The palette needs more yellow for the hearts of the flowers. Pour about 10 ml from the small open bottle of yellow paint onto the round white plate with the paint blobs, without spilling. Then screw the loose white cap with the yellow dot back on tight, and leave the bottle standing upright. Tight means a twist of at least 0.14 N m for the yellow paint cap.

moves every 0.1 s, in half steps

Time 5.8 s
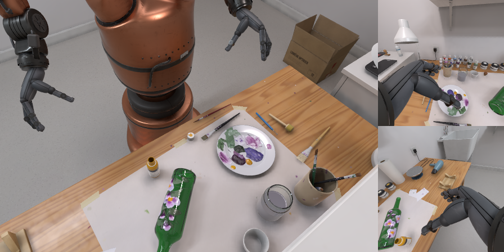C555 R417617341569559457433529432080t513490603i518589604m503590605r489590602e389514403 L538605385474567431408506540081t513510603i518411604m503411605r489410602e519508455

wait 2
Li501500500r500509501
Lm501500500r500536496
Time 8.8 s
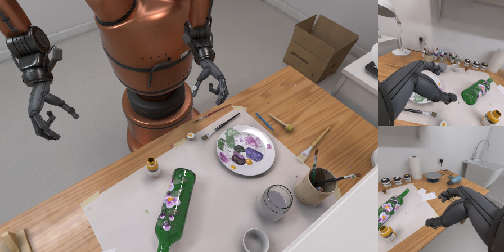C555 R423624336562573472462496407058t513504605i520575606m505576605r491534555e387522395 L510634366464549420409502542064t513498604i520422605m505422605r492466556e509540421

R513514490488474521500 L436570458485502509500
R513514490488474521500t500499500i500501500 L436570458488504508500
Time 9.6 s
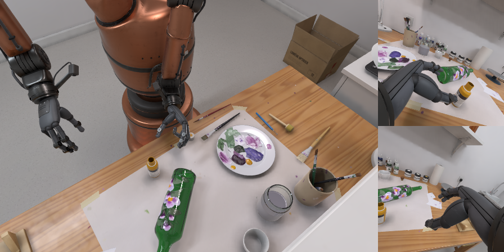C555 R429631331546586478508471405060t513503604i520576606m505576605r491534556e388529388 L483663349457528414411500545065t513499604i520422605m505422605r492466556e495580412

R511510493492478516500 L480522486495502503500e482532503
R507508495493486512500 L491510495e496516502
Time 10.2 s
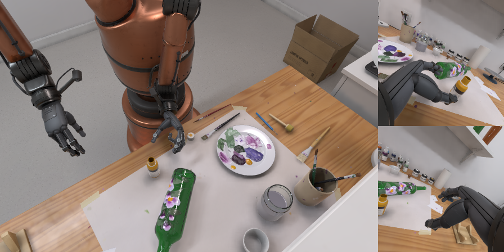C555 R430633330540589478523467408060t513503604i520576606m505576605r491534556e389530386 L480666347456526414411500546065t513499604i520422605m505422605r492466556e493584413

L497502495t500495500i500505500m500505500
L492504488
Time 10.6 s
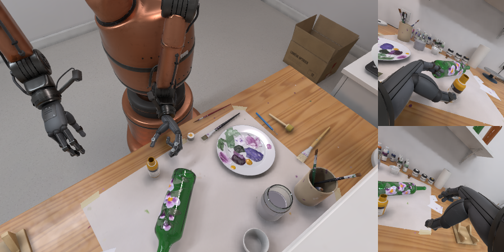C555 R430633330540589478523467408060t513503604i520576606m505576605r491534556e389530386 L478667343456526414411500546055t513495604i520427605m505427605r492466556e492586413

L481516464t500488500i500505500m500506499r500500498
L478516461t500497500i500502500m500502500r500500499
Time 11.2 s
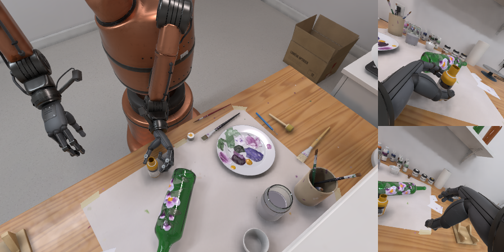C555 R430633330540589478523467408060t513503604i520576606m505576605r491534556e389530386 L472672332456526414411500546047t513490605i520430605m505430605r492466555e487597416

hold
L501500498
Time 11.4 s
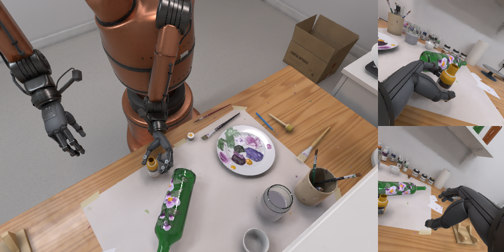C555 R430633330540589478523467408060t513503604i520576606m505576605r491534556e389530386 L472673332456526414411500546049t513491605i520430605m505429605r492466556e487598416

hold
hold
Lt500494500i500506500m500506501
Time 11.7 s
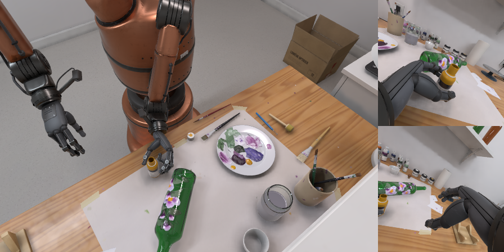C555 R430633330540589478523467408060t513503604i520576606m505576605r491534556e389530386 L472673332456526414411500546050t513491605i520430605m505429605r492466556e487598416

Lt500488500i500512500m500512501
Lt500488500i500512500m500512500
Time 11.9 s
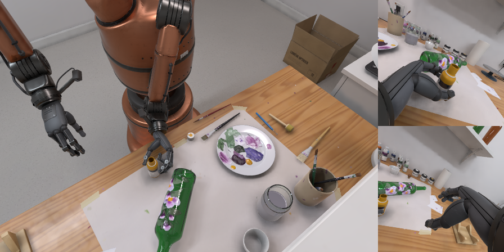C555 R430633330540589478523467408060t513503604i520576606m505576605r491534556e389530386 L472673332456526414411500546040t513487605i520435606m505434606r492466556e487598416

Lt500489500i500511500m500511500
Lt500496499i500502499m500502499
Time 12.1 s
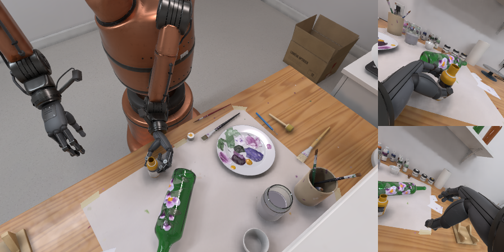C555 R430633330540589478523467408060t513503604i520576606m505576605r491534556e389530386 L472673332456526414411500546030t512483605i520440606m505440606r492466556e487598416

Lt501489497i499504498m500504498r500500498
Lt502482495i499506498m500506497
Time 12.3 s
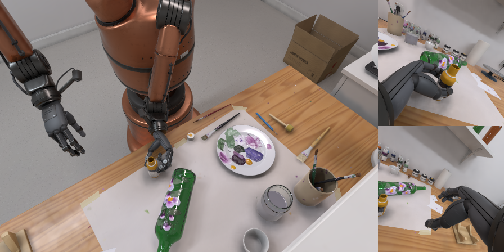C555 R430633330540589478523467408060t513503604i520576606m505576605r491534556e389530386 L472673332456526414411500546030t513482605i520440605m505440605r492466555e487598416

Li499507498m500507497r500500497
Li499509498m500509497
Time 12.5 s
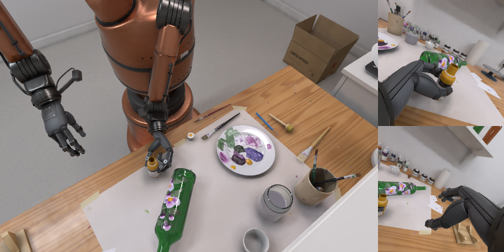C555 R430633330540589478523467408060t513503604i520576606m505576605r491534556e389530386 L472673332456526414411500546028t513481604i520440605m505440605r492466553e487598416

Lt501484496i499510498r500500498
Lr500500498
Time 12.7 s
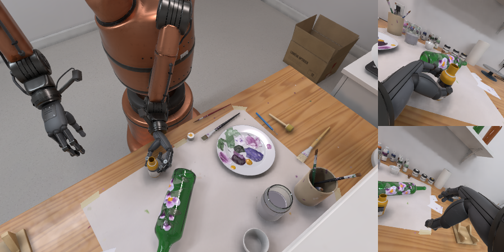C555 R430633330540589478523467408060t513503604i520576606m505576605r491534556e389530386 L472673332456526414411500546028t513481604i520440605m506440605r492466552e487598416

hold
Lr500500498
L500498500
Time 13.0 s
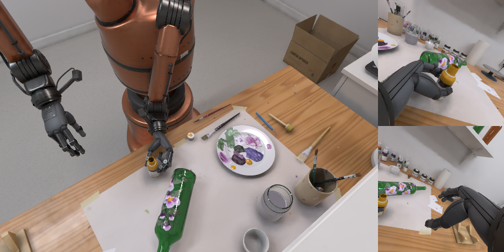C555 R430633330540589478523467408060t513503604i520576606m505576605r491534556e389530386 L472673332456526414411500546028t513481604i520441605m506440605r492466551e487598416

R505500504499496502500 L500492503501500498500r500500498
R512502507497492503500 L505482507
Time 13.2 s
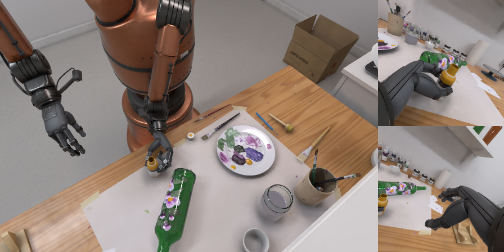C555 R431633330540589479524467409060t513503604i520576606m505576605r491534556e389530386 L472672332456526414411500546028t513481604i520441605m506440605r492466550e487597416

R524506512496486507500 L511468509501500496500
R533508517494480511500 L517460514501502493500r500499498
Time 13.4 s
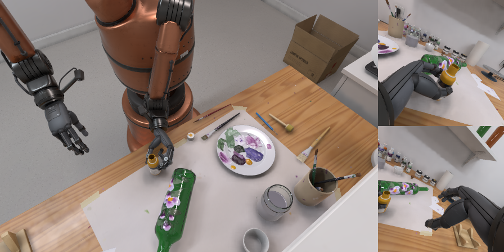C555 R433634331538590479530467410060t513503604i520576606m505576605r491534556e390531385 L473669333456527414411501546028t513481604i520441605m506440605r492466549e488593414

R542510521493474512500 L530456520502502491500
R548512524493472515500 L544458525503500490500
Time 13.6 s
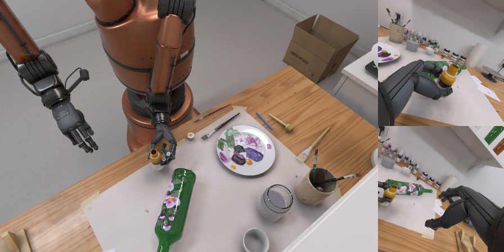C555 R436634332537591480537466413060t513503604i520576606m505576605r491534556e391531384 L475666334456529415411503546028t513481604i520441605m506440605r492465548e490586413

R549512525492472516500 L561466529502500488500
R549512525492470516500 L577478532502502488500r500499500e534460497
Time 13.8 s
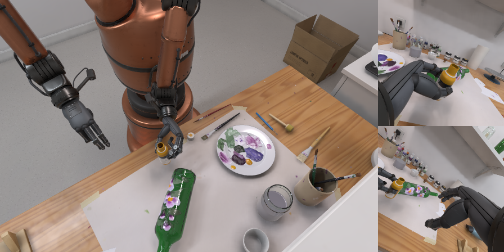C555 R442636335534592481548466419060t513503604i520576606m505576605r491534556e394532382 L480661337458532415412506546028t513481604i520441605m506440605r492465547e494580412

R549512525492470516500 L587488535505502488500e537466499
R549510525492470516500 L593492535505500488500e544476500
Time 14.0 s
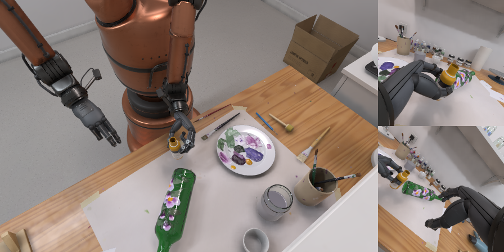C555 R448638339529594481562467428060t513503604i520576606m505576605r491534556e396532381 L492660342459536416413510547028t513481604i520441605m506440605r492464547e498576412

R549510525490470515500 L594494533503500487500e544484503
R551512526492470516500 L596498532503502487500e543490504
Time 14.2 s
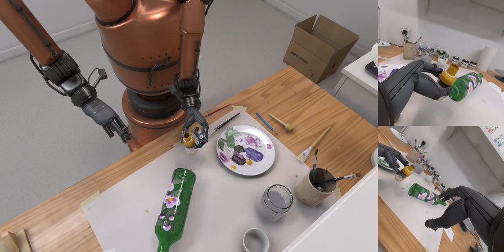C555 R453639341525595481571468437060t513503604i520576606m505576605r491534556e400532379 L503659346461539416413514547028t513481604i520441605m506440605r492464547e503574413

R549512525492470516500 L597498527503502487500e542492506
R549512525493470515500 L598498526503500487500
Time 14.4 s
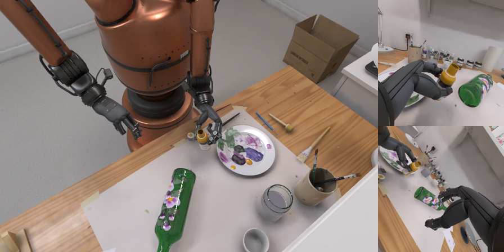C555 R459640344521596481580471447060t513503604i520576606m505576605r491534556e403533378 L514659349462542417414518548028t513481604i520441605m506440605r492464547e508573413

R549512525493470515500 L599498521502500488500
R551512526490472515500 L598500519503502490500
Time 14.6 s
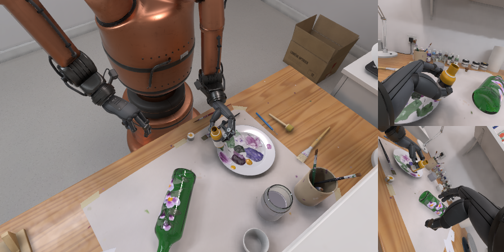C555 R464642347518596480587475458060t513503604i520576606m505576605r491534556e407533377 L525659352464544418415521549028t513481604i520441605m506440605r492464547e513573414

R552516527493474515500 L600502517505502488500e541506510
R552522527499478514500t500505500i500496500m500495500 L598502519503500487500
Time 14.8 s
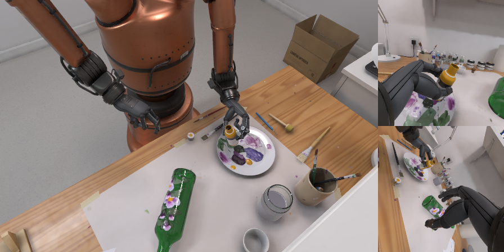C555 R470644350515597479592479467060t513503604i520576606m505576605r491534556e412534375 L536659354465547419417524550028t513481604i520441605m506440605r492464547e518573415

R557530526503484513500 L587500517504500485500
R561538529507488511500 L575500515504500483500
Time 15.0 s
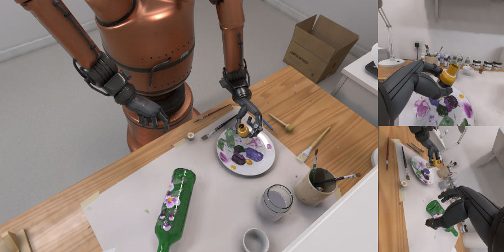C555 R476647353511597480595484473054t513506604i520573606m505572605r491534556e419535373 L546660355468550420418528550028t513481604i520441605m506440605r492464547e522574417

R564544532511494509500t500504500i500499500r500500499 L556502510506500477500
R566548530514500509500t501514499i500494500m500493499r500500498 L538502508507500472500
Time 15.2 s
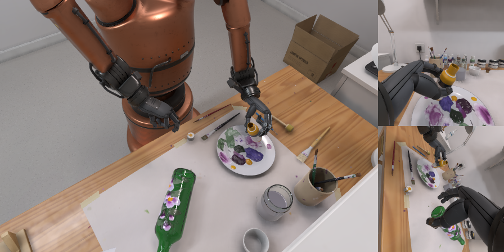C555 R483652356508598485596488475051t513508604i520572606m505571605r491534556e426539371 L553660357472554421421534551028t513481604i520441605m506440605r492464547e524575418

R566550530515500507500t500505500i500498500m500497500r500500499 L522500505508500471500
R564548532515500507500t500497500m500501500 L513502503510500469500e475502490
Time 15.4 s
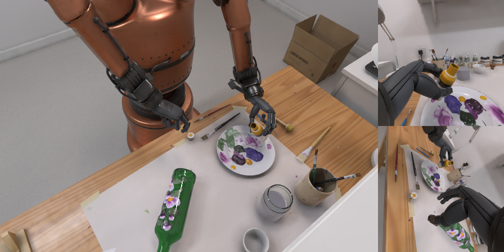C555 R490658360505599490596493475040t513515604i520569606m505567605r491534555e434543370 L556660357478559423425541552028t513481604i520441605m506440605r492464547e523575417

R558544530513500506500r500500501 L507502504508500471500
R549538525511500506500i500501500 L505500504506500474500
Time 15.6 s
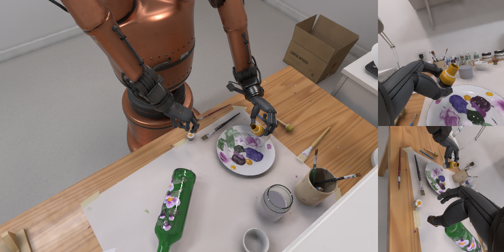C555 R497663363502600496597497474047t513510604i520570606m505569605r491534555e441547370 L557661358485564425430547554028t513481604i520441605m506440605r492464547e520576416

R536526516507500504500 L502500501505500481500
R522516511506500502500 L503500500503500490500
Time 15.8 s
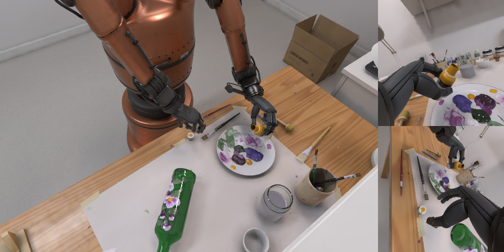C555 R500666365501600498597499475049t513508604i520570606m505570605r491534555e445550370 L557661358489566426434551555028t513481604i520441605m506440605r492464547e518576416

L500498500501500496500
hold
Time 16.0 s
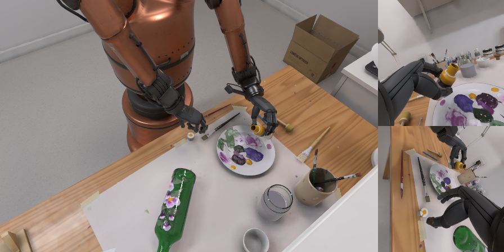C555 R502667366500600500597500474049t513508604i520570606m505570605r491534555e447551370 L558661358491567426435552555028t513481604i520441605m506440605r492464547e518576416

R500498500
hold
